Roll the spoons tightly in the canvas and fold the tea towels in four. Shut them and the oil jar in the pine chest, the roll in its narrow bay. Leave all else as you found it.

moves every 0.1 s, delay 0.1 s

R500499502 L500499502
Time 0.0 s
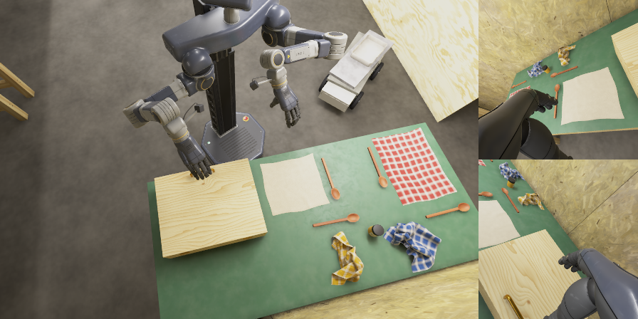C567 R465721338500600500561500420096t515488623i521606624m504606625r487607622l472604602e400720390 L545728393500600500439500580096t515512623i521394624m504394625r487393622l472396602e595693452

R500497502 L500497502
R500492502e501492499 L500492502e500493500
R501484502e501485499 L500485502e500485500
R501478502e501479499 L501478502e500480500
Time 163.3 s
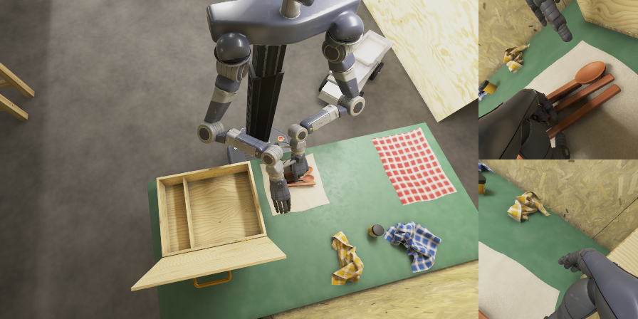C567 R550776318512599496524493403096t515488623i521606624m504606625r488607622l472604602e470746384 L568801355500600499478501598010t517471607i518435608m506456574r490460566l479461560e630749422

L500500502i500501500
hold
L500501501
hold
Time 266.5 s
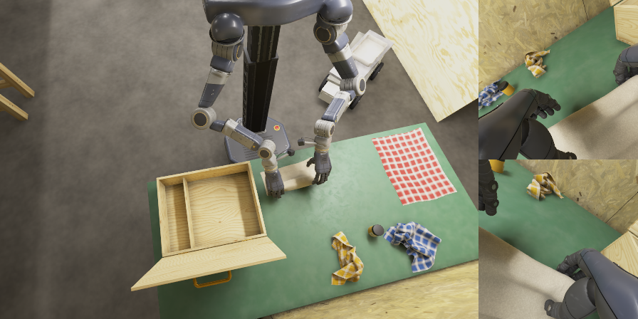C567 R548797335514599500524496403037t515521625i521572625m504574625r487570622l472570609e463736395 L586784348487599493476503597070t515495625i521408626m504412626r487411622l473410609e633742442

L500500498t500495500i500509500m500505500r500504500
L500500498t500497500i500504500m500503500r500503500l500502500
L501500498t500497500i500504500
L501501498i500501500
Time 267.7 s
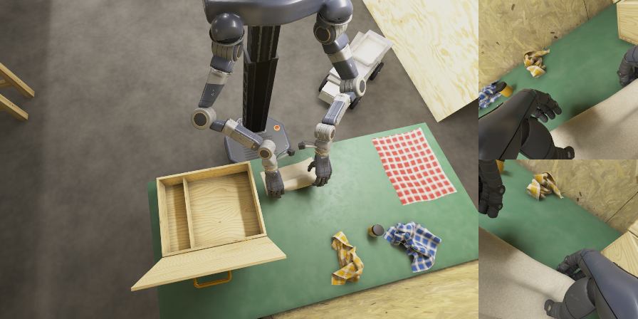C567 R548797335514599500524496403037t515521625i521572625m504574625r487570622l472570609e463736395 L587786345487599494476503597056t515489625i521418625m504418625r488417622l472415609e632742440

hold
L500500501
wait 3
L500501501
L500503501
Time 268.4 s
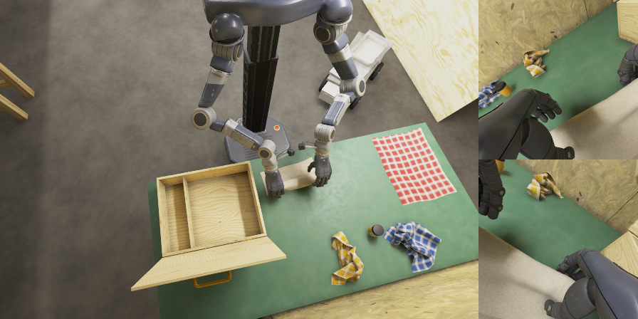C567 R548797335514599500524496403037t515521625i521572625m504574625r487570622l472570609e463736395 L587787345487599493476503597056t515489625i521418625m504418625r488417622l472415609e632742440

L499505501
L499507501
L500507501
L500507500
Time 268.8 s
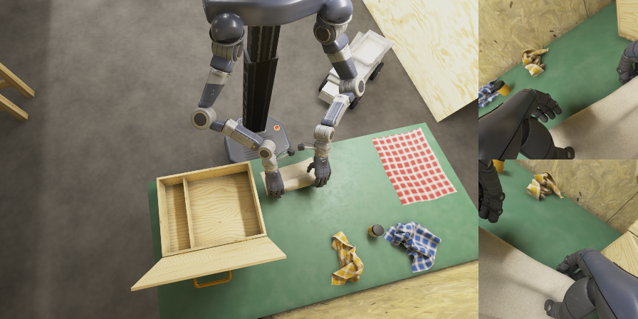C567 R548797335514599500524496403037t515521625i521572625m504574625r487570622l472570609e463736395 L587789345487599494476503597056t515489625i521418625m504418625r488417622l472415609e631743441

L500507500
L500507501
L500507501
L500507501
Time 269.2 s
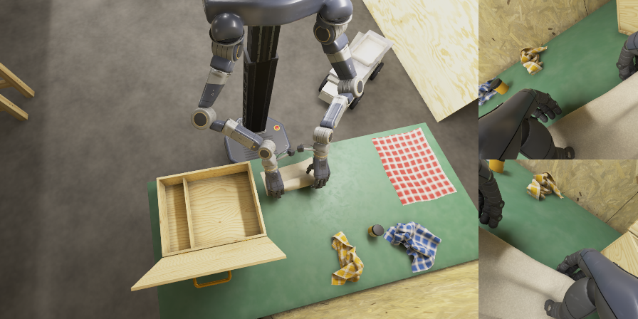C567 R548797335514599500524496403037t515521625i521572625m504574625r487570622l472570609e463736395 L587792345487599494476503597056t515489625i521418625m504418625r488417622l472415609e630744441

L500507501499500499500e500500499
L500508501
L501506500t499499500
R500500501 L500505501
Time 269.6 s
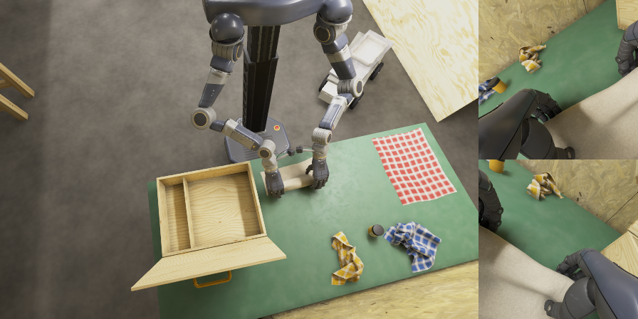C567 R548797335514599499524496403037t515520625i521572625m504574625r487570622l472570609e463736395 L587795345488599493476504597057t516490625i521418625m504418625r488417622l472415609e630744441

hold
hold
hold
L500500500t500497500i500502501m500501500r500506500l500506500
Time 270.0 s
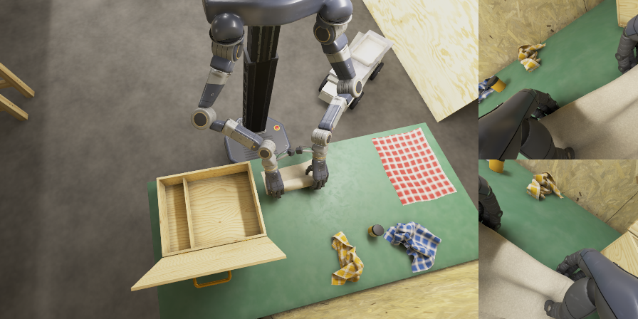C567 R548797335514599499524496403037t515520625i521572625m504574625r487569622l472570609e463736395 L587797345488599493476504597057t515490625i521418625m504418625r488417622l472415609e630744442

Lt500493499i500504500m500502499
Lt501489499i500506500m500504499r500506500l500505500
Lt501489499i500506500m500504500r500504499l500503500
Lt501490499i500506500m500505500r500504499l500504500
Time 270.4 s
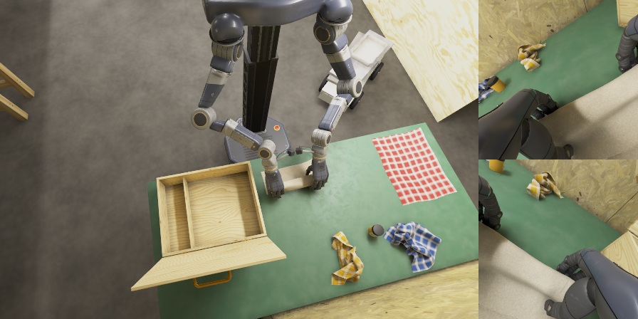C567 R548797335514599500524496403037t515521625i521572625m504574625r487569622l472570609e463736395 L587797345488599493476504597049t515484624i521421625m504420625r488423622l472421609e629744442

Lt500495499r500504500l500504500
Lt500495499i500506499m500503500r500504500l500504500
Lt500498500i500505499m500503500r500504500l500504500
Lt500500501i500503500
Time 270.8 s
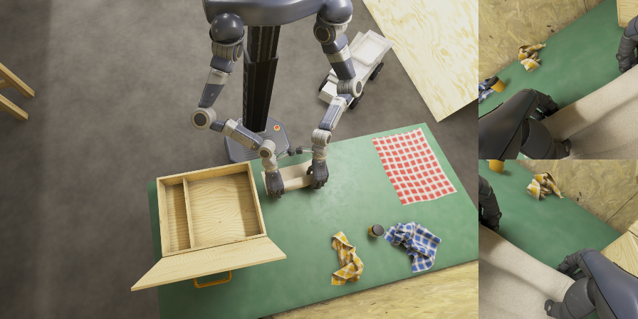C567 R548797335514599500524496403037t515521625i521572625m504574625r487569622l472570609e463736395 L587797345488599493476504597037t516477623i521426625m504425625r488428622l472426609e629744442

Lt500502501i500501500m500500501r500499500l500499500
Lt500503500i500500501r500496500l500496500
Lt500503500m500499500
Lr500497500l500497500
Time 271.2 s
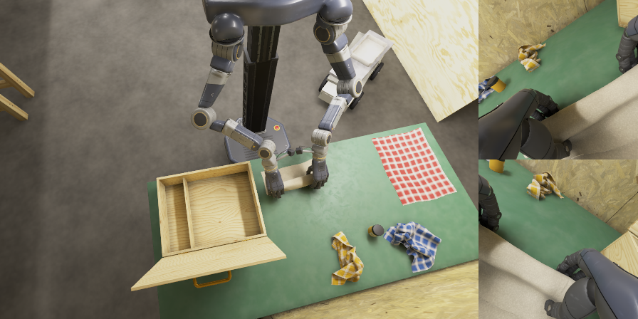C567 R548797335514599500524496403037t515521625i521572625m504574625r487569622l472570609e463736395 L587797345488599493476504597039t515480624i521425626m504426626r488426621l472424609e629744442

hold
Li500500499
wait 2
Lr500501500l500501500
Lt500497500i500501500r500505500l500505500
Rt500501500r501501500l500502500 Lt500493500i500503500m500502500
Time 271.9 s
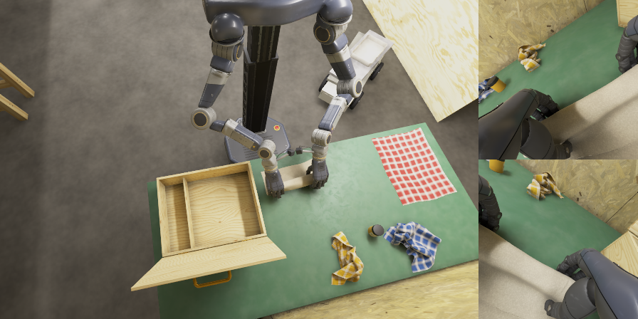C567 R548797335514599500524496403037t515521625i521572625m504574625r487569622l472570609e463736395 L587797345488599493476504597041t515481624i521425625m504425625r488426621l472424609e629744442

Rm500499501r501503500l501505500 Lt500489498i500506499
Rt500502500i500499500m500500501r500502500l501503500 Lt500490498i500506499m500503499r500502500l500502500
Rt500504499r500497500l500498500 Lt500491498i500507499m500503499r500502500l500502500
Rt500508498i500496499m500499499 Lr500502500
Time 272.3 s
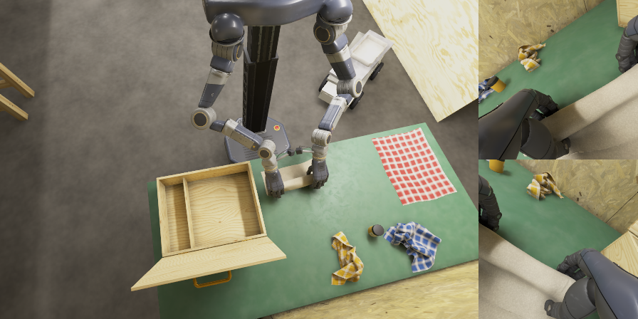C567 R548797335514599500524496403036t515521625i521572625m504573626r488571622l473573610e463736395 L587797345488599493476504597032t515473623i521426625m504427625r488430621l472428609e629744442

Rt501513498i500494499m500497499 Ll501502500
Rt501513498i500494499l500498500 Li499507499m500503500r500501500
Rr500497499 Lr500501500
Rt501512497i500495499r500496499 Lt500494499l500501500
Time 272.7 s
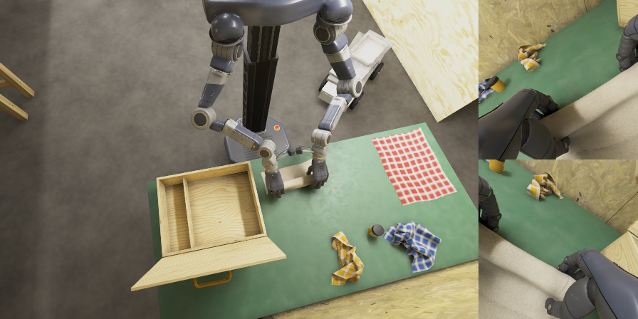C567 R548796335514599499524496403032t515524624i521569625m504572625r487570622l472570610e463736395 L587797345488599493476504597030t515472623i521427625m504429625r488432621l473430609e629744442

Rm500497499 Li500507499r500501500
Rr500497499 Lr500501500
Ll500501500
Rm500499500 Li500508499r500501500
hold
Rr500498499 Lt501493499m500503500
Lr500501500
hold
Lm500504499l500501500
Rt500510499i500497500r500499500 Lr500501500
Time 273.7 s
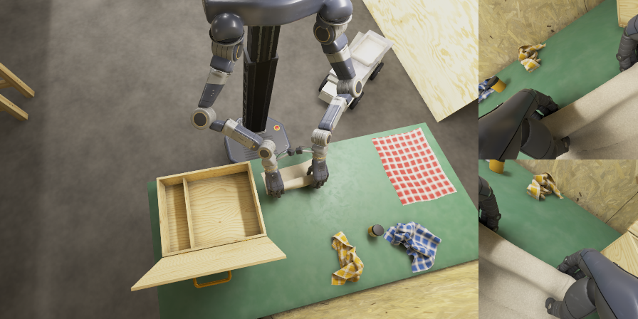C567 R548796335514599499524496403030t515524624i521569625m504570625r487571622l472569610e463736395 L587797345488599493476504597029t516472623i521427626m504429626r488434622l472432609e629744442

Rt500508499i500498500m500501500 Lt500492499
hold
Rt500509498i500496499m500499500l501498500
Rt500511498i500495499 Li499509498r500501500l500501500
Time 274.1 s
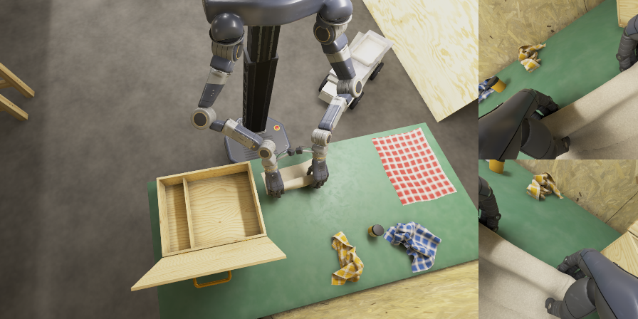C567 R548796335514599499524496403031t515524624i521569625m504571625r487571622l472569610e463736395 L587797345488599493476504597030t516473624i521427626m504429625r488434622l472433609e629744442

Rt501512497 Lm500504499
Rt501513497i500494499m500498499r501498499 Lt500490498
Rt501514497 Lt501487497i500511498m500505499
Rt501512497i499495499
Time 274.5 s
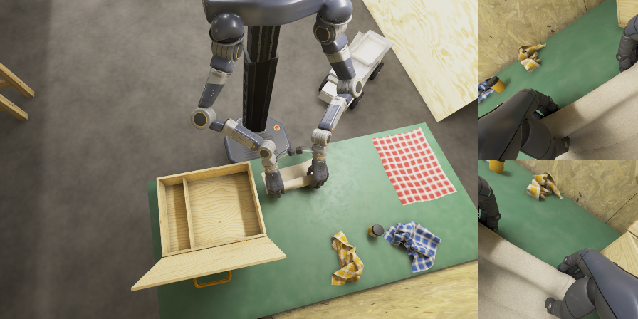C567 R548796335514599500524496403030t515524624i521569625m504570624r488571622l472568610e463736395 L587797345488599493476504597029t515472624i521427626m504429625r487435622l472433609e629744442

Rt500508499i499497500m500500501r500499500 Lr500501500
hold
Li499511498
Lt501488497r500501500
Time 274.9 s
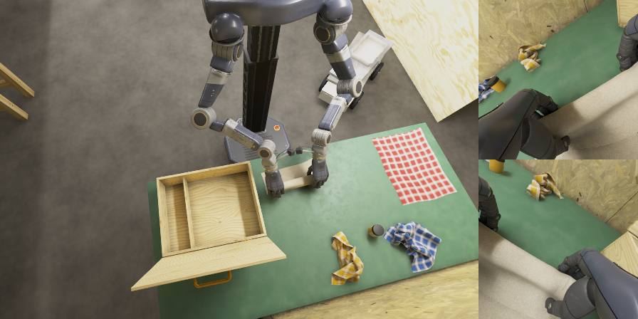C567 R548796335514599499524496403031t515524625i521569625m504571625r488572622l472568610e463736395 L587797345488599493476504597028t516471624i521428626m503430626r487435622l472433609e629744442

Rt500510498i500495499m500498499 Lm501505499
Rt500511498 Ll500501500
hold
Rt500509498i500496499 Lm500506498
hold
L500500500i500511498
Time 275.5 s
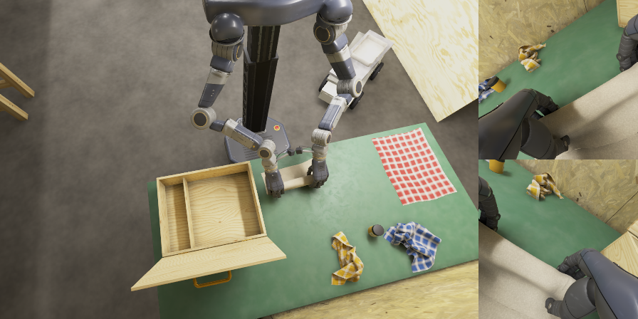C567 R548796335514599499524496403030t515524625i521569625m504570625r488572622l472568610e463736395 L587797345488599493476504597027t516471623i521428626m504430626r487435622l472434609e629744442

R500500501498500500500e500499499 L500498500499500500500
R500499500497500499500 L500497500497500500500
R500497499495500499500 L500496499495500499500t501488497r500501500
R500496500494500499500t500510498 L500495499494500499500
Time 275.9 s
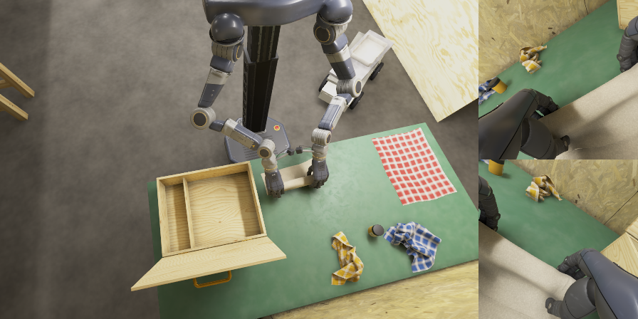C567 R548796335515599495524492403030t515524624i521568625m504570625r488572622l472568610e462736396 L587796344489599489476508597027t516471624i521428626m504430626r487436622l472434609e629745443

R500495500494501498500t501511498i500495500 L500495500494500499500t501487497
R500495500494501498500t501511498m500499500r500498500 L500494500494500499500i499511498
R500495500493500498500t501511497i500495499m500498500l500498499 L501494500494500499500
R500496500493500498500t500509498i500495499m500497500r500498500l500497500 L501496500494499499500t500489497i500510498m500504499r500502500l500502500
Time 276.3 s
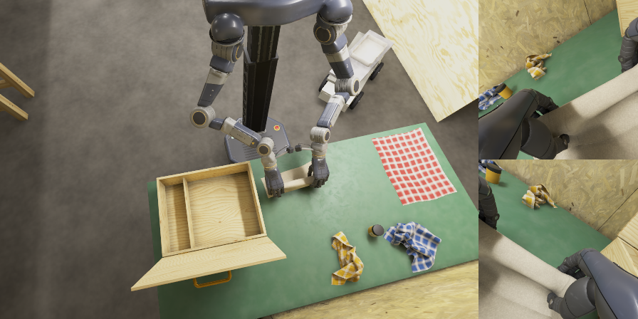C567 R548794334517598488523484404020t516532623i521566625m504569625r488570622l473567610e462738399 L587794343490598481476516596020t516467623i521432625m504433625r487436622l472434609e628747446

R500496499494500499500t500509498i500494499m500497500r500498499 L501497500494499498500t500493498i500507498
R500496500494500499500t500509498i500494499 L501496500493500498500t500492498i500507499r500502500l500502500
R500496500493500498500t500510497i500492498m500497499r500498500l500498500 L500496500493500498500t501491497i500507498m500503499r500502500l500502500
R500496501493500498500m500497499r500499500 L500496501493500499500t501489497i500507499m500503500e497503507
